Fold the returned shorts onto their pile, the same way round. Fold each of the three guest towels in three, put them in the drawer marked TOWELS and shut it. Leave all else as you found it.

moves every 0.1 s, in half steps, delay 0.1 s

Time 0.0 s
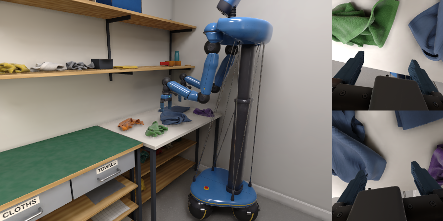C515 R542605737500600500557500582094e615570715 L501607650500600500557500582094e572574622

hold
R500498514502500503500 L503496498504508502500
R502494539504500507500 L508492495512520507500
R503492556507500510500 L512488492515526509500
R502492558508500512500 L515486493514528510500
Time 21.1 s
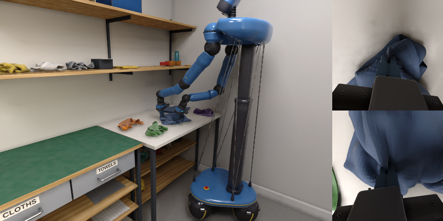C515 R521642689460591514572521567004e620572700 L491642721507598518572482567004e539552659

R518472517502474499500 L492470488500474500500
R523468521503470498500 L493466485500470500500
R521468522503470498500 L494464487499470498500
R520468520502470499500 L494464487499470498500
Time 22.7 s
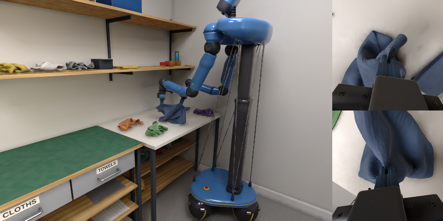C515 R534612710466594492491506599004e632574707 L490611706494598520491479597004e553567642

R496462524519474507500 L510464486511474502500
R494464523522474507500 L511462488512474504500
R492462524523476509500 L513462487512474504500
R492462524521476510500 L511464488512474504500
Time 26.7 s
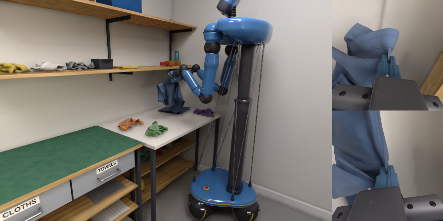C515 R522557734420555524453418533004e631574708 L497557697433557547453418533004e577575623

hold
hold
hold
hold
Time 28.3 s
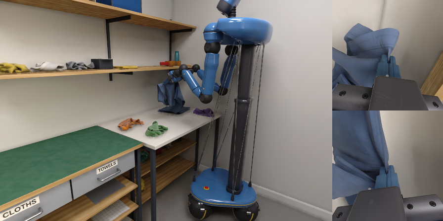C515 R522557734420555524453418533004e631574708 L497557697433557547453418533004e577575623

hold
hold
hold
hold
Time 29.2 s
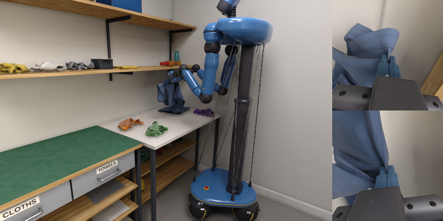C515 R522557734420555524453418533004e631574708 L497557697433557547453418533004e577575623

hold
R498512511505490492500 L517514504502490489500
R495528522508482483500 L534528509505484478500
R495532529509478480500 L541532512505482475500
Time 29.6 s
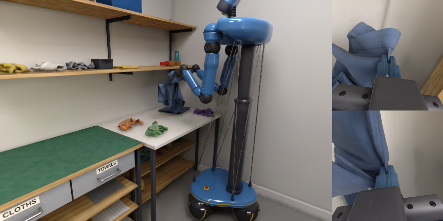C515 R522560735422558521448420529004e630574709 L499560697434561545447421530004e577575623

R495532529507478478500 L540534510504482473500
R494532528507478478500 L540534510504482473500
R496532527509478480500 L540532510504482473500
R496532527510478479500 L540530510506482472500
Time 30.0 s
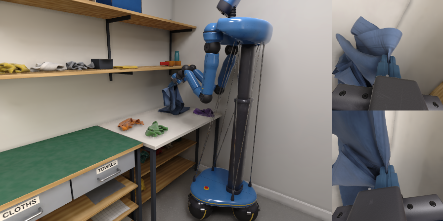C515 R520567742429570512432428514004e624573712 L508567700442572538429432519004e577575624

R495532525510478479500 L540532510506482472500
R495534515510478482500 L540538507501486476500
R498540504509478485500 L538540504498488475500
R499542498509480485500 L540542503497488473500
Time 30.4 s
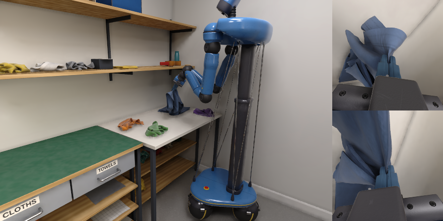C515 R519575746439579506421439496004e619571716 L517575702452581533415447508004e577574626

R499540498509480485500 L540540503495488474500
R496540498510478486500 L537540502495488474500
R496542498508478487500 L538540504495488474500
R499542498507478486500 L538540504496488476500
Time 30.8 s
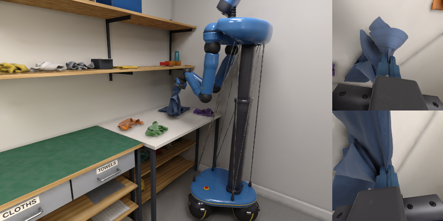C515 R519585746447585502417449479004e616570717 L525585703467591526406465500004e577574627

R499540498509478485500 L538540504498486475500
R497540499509480485500 L541540504497488473500
R496540498508480487500 L537540502495488474500
R490540485507484493500 L521540491496488479500
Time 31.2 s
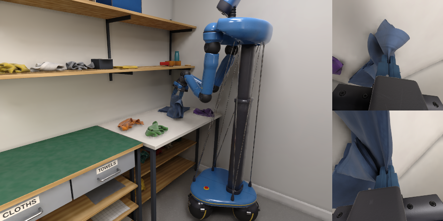C515 R518594745457590499416460462004e613569718 L534594704482596521402484492004e577574628

R481540471504488500500 L503540479498488482500
R477542465504488502500 L496542472499486484500
R476540463505488504500 L493540471499486487500
R476540463505490504500 L493540471499486487500
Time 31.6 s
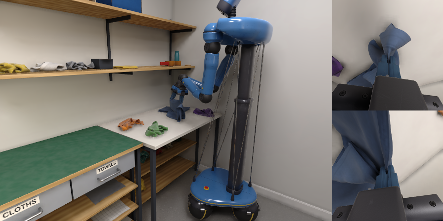C515 R514604739458591498420463452004e612569716 L535604700494598518402497482004e577575626

R479542464504490502500 L494540473497486485500
R479542464502490503500 L495542474497488485500
R477540465502490503500 L494542473496488486500
R477540465504488502500 L494542473496486486500
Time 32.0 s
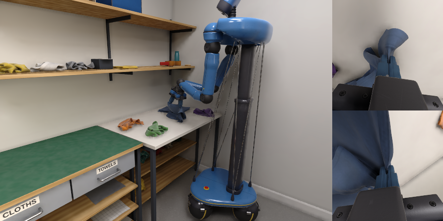C515 R509613731457590497425462445004e612569714 L533613694503599516404507472004e578575623

R477540465505488504500 L494540473499486487500
R477536465503494505500 L489534472500488488500
R475530466500498504500 L480528470501488490500
R474526467500498507500 L478528469502488492500
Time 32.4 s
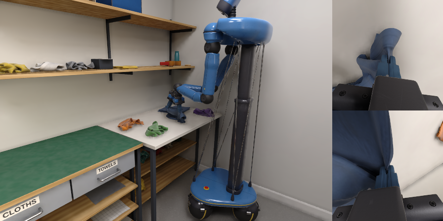C515 R503622723455589496430462440004e609568712 L531622687511598515409516463004e579575621

R474526467500498507500 L479528468502488492500
R475528466502498506500 L478528466502488492500
R475528466502498506500 L478528469502488492500
R474528467500498504500 L478528469502488492500
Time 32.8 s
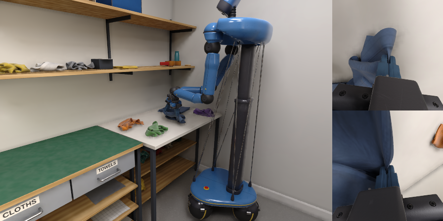C515 R498628716451587496433459438004e606567710 L526628680516597518414523455004e579575620

R474528467500498504500 L478528469502488492500
R475528466502498506500 L478528469502488492500
R477526468500498507500 L478526469503488493500
R477524468499498506500 L478522469501490494500
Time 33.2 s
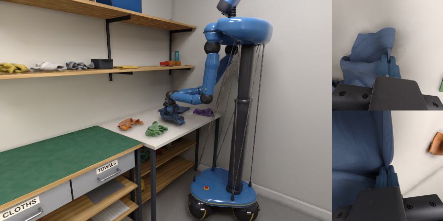C515 R492635708448585496435457437004e600564708 L521635674521595522420530448004e577575620

R476520470500500504500 L478520469498492494500
R477518472500500504500 L478520469497494495500
R479520471499500506500 L478520469497494495500
R478520469499500506500 L478520469497494495500
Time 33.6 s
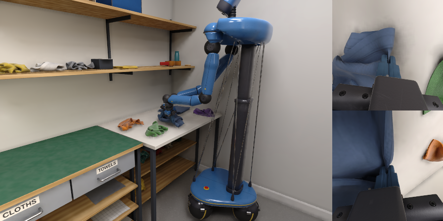C515 R487640701445583495437455437004e594560706 L516640667524594522425533443004e575575621

R479518471500500504500 L480518473498492497500
R487510484 L489510483499496498500
R497504495501500502490 L496502493
hold
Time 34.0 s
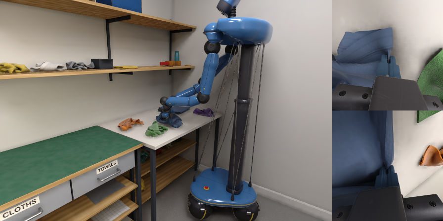C515 R483643697443582495438453437005e586554703 L512643662526594522428534440004e571574621

hold
hold
hold
hold
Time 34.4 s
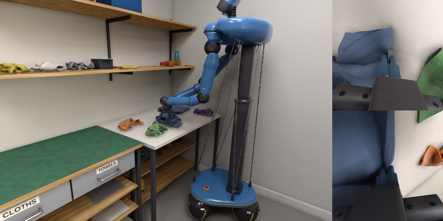C515 R483643697442582495438453437004e586554703 L512643662525594522428534440004e571574622

hold
hold
hold
hold
hold
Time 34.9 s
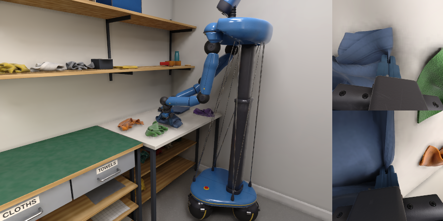C515 R483643697442582495438453437004e586554703 L512643662526594522428534440004e571574622

hold
hold
R500500500499500498526 L500500500499498498526
hold
L500500500500500500500
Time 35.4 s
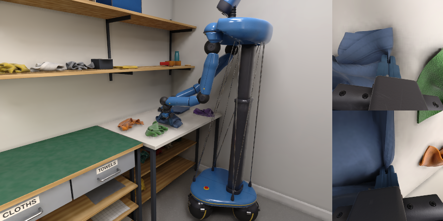C515 R483643697443582495438453437004e586554703 L512643662526594522428534439004e571574622

hold
hold
hold
R506492501 L499492498
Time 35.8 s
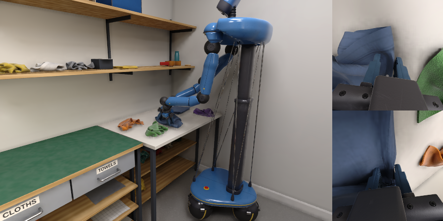C515 R483643697443582495438453437030e585554703 L512643662526594522428534439030e571574622

R516472502 L495480496
R523456502 L493470493
R527448501 L492462491
R533440503 L489456490
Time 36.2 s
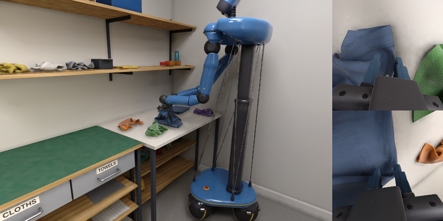C515 R487636697443582495438453437030e594560704 L511638661526594522428534439030e571574621

R537446505499506498515 L491460489499506503515
R538466511496518493500 L499472487497518507500
R538480514492526488500 L505482485495528510500
R540484514491528487500 L506484487496530512500
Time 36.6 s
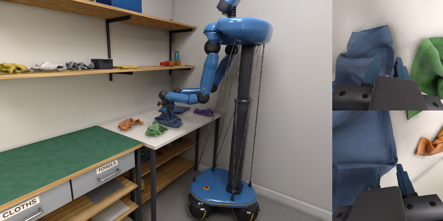C515 R495627699446584498431454444043e605567704 L510631658524595518422530446032e571574621

R542486513492526488500 L504482488497528514500
R542486513492526488500 L504482488496528512500
R540484514492528488500 L506482487496528512500
R540484514492528488500 L505482485496528512500
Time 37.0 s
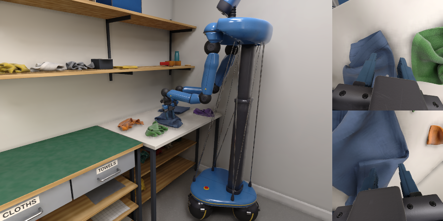C515 R504623702454589503417458463045e611569704 L511627655518598511409520464045e574575620

R541484512491526487500 L505482485496528512500
R542486513491526487500 L504482488496530512500
R542484513492528488500 L504482488496530512500
R542484513492528488500 L504484488496528512500
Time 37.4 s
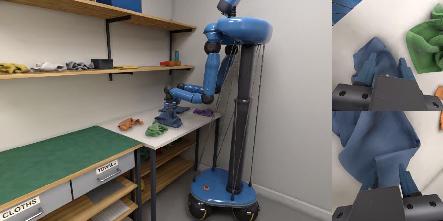C515 R513620705463593506408465484045e614570705 L512623652510599505402510485045e578575619

R542484513493526485500 L504482488496528512500
R541484512493526485500 L504482488496528512500
R543490508492528488500 L505486490497528509500
R550498503492530488500 L509494492498530504500
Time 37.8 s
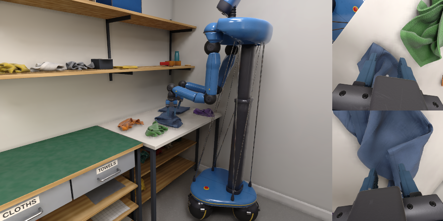C515 R523616708474596507404473506045e617571705 L513619650501600501400501507045e583575617

R556504497492532488500 L512498492500532500500
R556504495492532488500 L513500494500532500500
R556506495494530487500 L513500494500530500500
R554506496494530487500 L513500494500530500500
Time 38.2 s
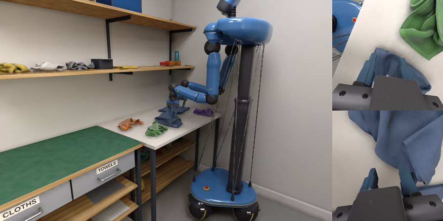C515 R535617707484599506406483531045e622573705 L515619648500600500405500531045e586575616

R554504496492532488500 L513500494500532500500
R554504496492532488500 L511500495500532500500
R556506495492530488500 L513498494500530500500
R556504495492530488500 L513498494500530500500
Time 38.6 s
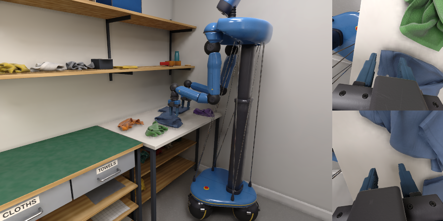C515 R547618706494600503416493553045e628574706 L518619647500600500415500553045e589575614

R543502496493524490500 L509500496500524500500
R521502499
L502500499
hold
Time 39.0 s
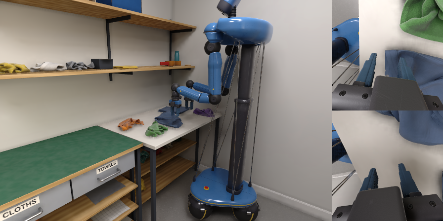C515 R555619705500600500423500564045e633574706 L519618646500600500423500564045e591574613

hold
hold
R504498509498506504525 L501506502500514500497
R510496520495512508500 L502512506500528500500
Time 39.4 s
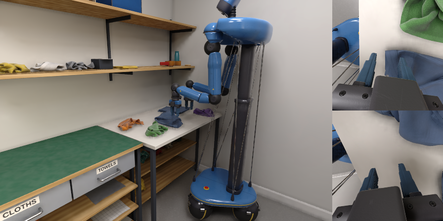C515 R554619706500600500424500565045e633574706 L519619646500600500424500565045e591574613

R512496523497512509500 L501514509500534500500
R511496524497512509500 L501514509500534500500
R512496523497512509500 L502514506500532500500
R510496522497512509500 L502514506500532500500
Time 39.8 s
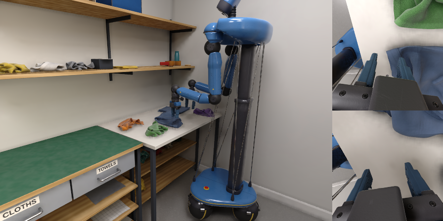C515 R557618711492600497431497572070e639575706 L520622648500600500443500582042e591574613

R512496523497512509500 L502516506500532500500
R511496524497512509500 L502514506500532500500
R512496523497512509500 L502514506500532500500
R511494524497514509500 L500514507500532500500
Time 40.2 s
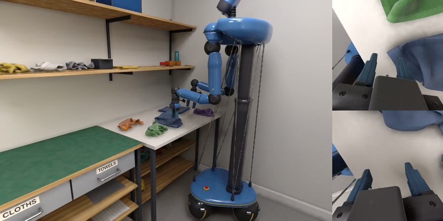C515 R559617716485599495438494578070e645575706 L520625649500600500465500594042e591574613

R511494524497514509500 L500514507500532500500
R510496522497512509500 L502514506500532500500
R511496521497512509500 L502514506500532500500
R512496523497512509500 L502514506500532500500
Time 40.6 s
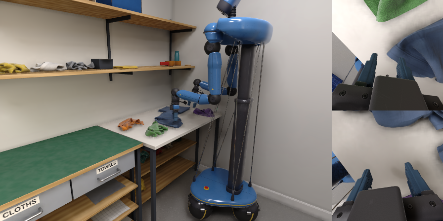C515 R562616721477597494446492584070e650575704 L520629651500600500489500599042e590574613

R512496523497512509500 L502514506500532500500
R511494524497512509500 L502514506500532500500
R511494524497512509500 L501514509500532500500
R511496524497512509500 L500514507502532499500
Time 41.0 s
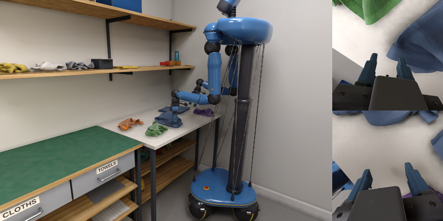C515 R564615727469595494455491589070e655574702 L520632652500600500515500599042e590575613

R512494523495514510500 L500518504502530499500
R512492523493514512500 L499522503500526500500
R514490525492514513500 L499522503500524500500
R515492523492514513500 L498522504501524502500
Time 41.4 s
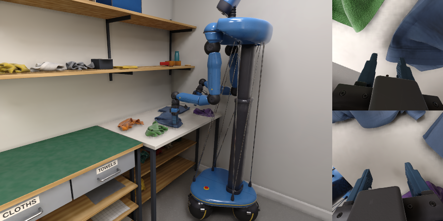C515 R568613733460591492467493594070e659573697 L520637653501600500538500592042e589575613

R512490523493514514500 L500524504500526500500
R512492523492512513500 L500522504500524500500
R509494513495506508500 L498512501500514500500
R502498503499502503500 L500504500
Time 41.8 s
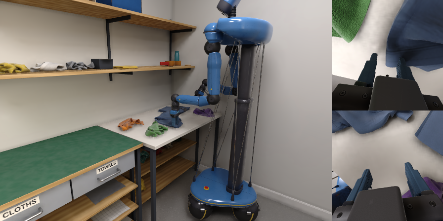C515 R570611737451587491475496597070e660572693 L520641654500600500552500585042e588575614

hold
hold
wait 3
L500504500
L500508500
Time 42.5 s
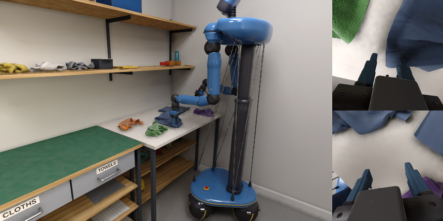C515 R570611737451587492475495597070e660572692 L520642654500600500553500585042e588575614

L500510500
L500512500
L500512500
L500510500
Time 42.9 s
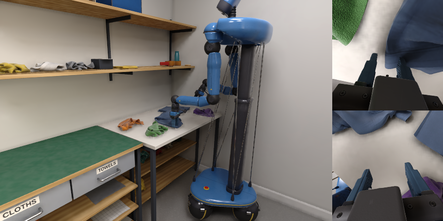C515 R570611737451587492475495597070e660572692 L520644654501600500553500585042e588575614

L500510500
L500510500
L500510500
L500510500
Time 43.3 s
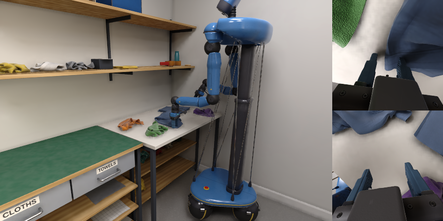C515 R570611737451587492475495597070e660572692 L520647654501600500553500585042e588575614

L500512500
L500500500
hold
hold
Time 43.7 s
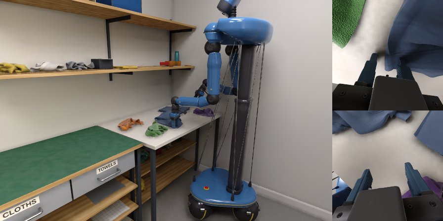C515 R570611737451587492475495597070e660572692 L520647654500600500553499585042e588575614

hold
hold
hold
hold
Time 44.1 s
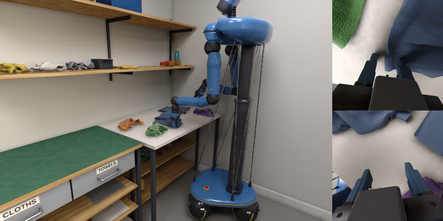C515 R570611737451587492475495597070e660572692 L520647654501600500553500585042e588575614

hold
hold
L501504497
L501504497500500500479
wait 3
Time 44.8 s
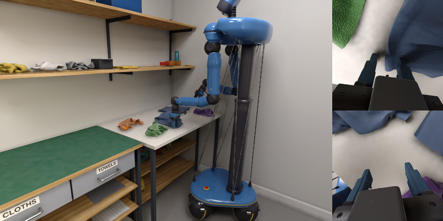C515 R570611737451587492475495597070e660572692 L520647654500600501553499585042e588575614

hold
hold
hold
L500502500498500501500
L499504498498500501497
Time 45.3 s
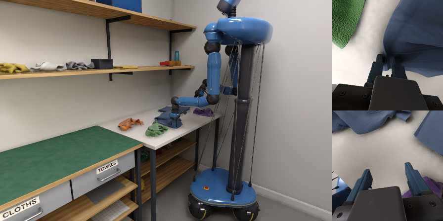C515 R570611737451587492475495597070e660572692 L520647654500600501553499585022e588575614

L501504497
L501504497500500500480
hold
hold
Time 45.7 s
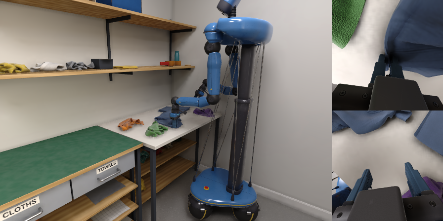C515 R570611737451587492475495597070e660572692 L520647654500600501553499585008e588575614

hold
hold
L502504499
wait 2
L499476510498510501500
L496444519499520503500
L495432525501524502500
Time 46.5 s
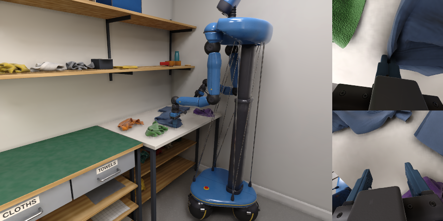C515 R570611737451587492475495597070e660572692 L520645655499600500555500583004e588575614

L495430525502522503500
L495430525500522504500
L494430523500524504500
L492432529504526509500
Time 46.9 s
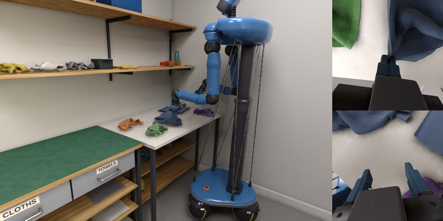C515 R570611737451587492475495597070e660572692 L519629660496600501569501573004e587575614

L490436533507528515500
L490438535508530516500
L490438535508530516500
L491438537508530516500
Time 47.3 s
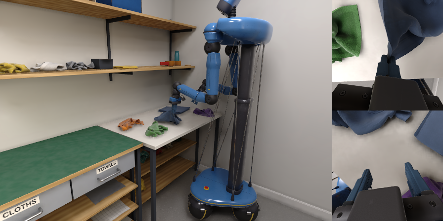C515 R570611737451587492475495597070e660572692 L517615667488599507582506556004e585575615

L489438538508528516500
L489438538508528516500
L491436537508530516500
L491436537509530518500
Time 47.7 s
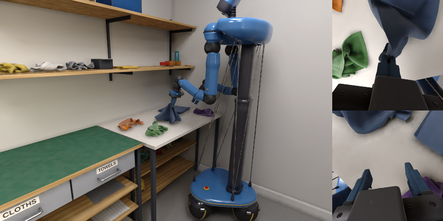C515 R570611737451587492475495597070e660572692 L514601676478596517592514538004e583575617

L491436537509528518500
L492438536508526519500
L493440538509524521500
L493440538509524521500
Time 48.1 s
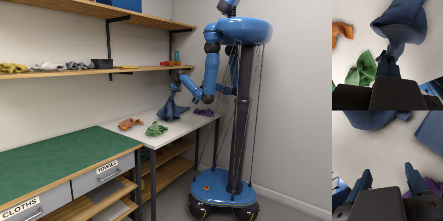C515 R570611737451587492475495597070e660572692 L512587684470591528595526518004e579575620

L493440538510522522500
L495440539510522522500
L495440537509522521500
L495438537509524521500
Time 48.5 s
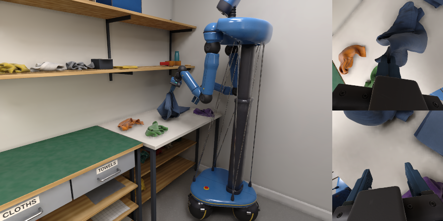C515 R570611737451587492475495597070e660572692 L511574693461583540591540504004e576575623

L496438538510524522500
L496438538510522522500
L496440538510522522500
L496438538510522522500
